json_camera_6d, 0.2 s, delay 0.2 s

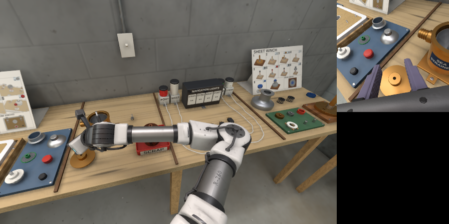R -347 107 578, -74 18 65, 47 -56 68, 42. Base. Head -18 39. Camera 574, 0 -77 -63
{"arm": {"position": [-0.347, 0.107, 0.578], "rotation": [-0.490, -0.807, -0.329, 0.465, -0.562, 0.684], "gripper": 0.042}, "base": [0.000, 0.000, 0.000], "head": [-0.308, 0.685]}

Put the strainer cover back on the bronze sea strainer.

{"arm": {"position": [-0.350, 0.153, 0.604], "rotation": [-0.503, -0.790, -0.349, 0.418, -0.577, 0.702], "gripper": 0.042}, "base": [0.000, 0.000, 0.000], "head": [-0.307, 0.685]}
